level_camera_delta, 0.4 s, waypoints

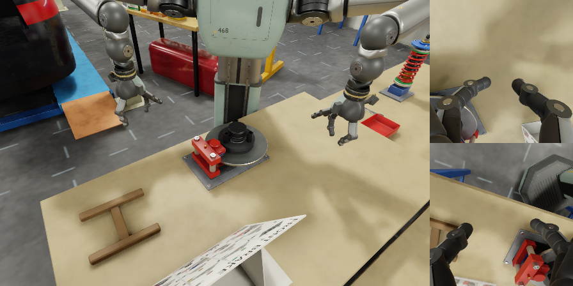R -265 515 710, 0 100 1, 54 -1 84, 79, tips 0 -49 145, 23 102 129, 0 47 146, -23 100 132. L 392 513 604, 1 100 0, 27 0 -96, 28, tips 0 24 145, 23 -102 129, 0 -22 147, -23 -102 129. Base. Camera 707, 1 67 74, 100 -1 0

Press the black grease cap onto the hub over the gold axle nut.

R480499499500501501501t500500500i500499500m500501500r500504496 L500500500t500500501i500500500m500500500r500500500 B500500500
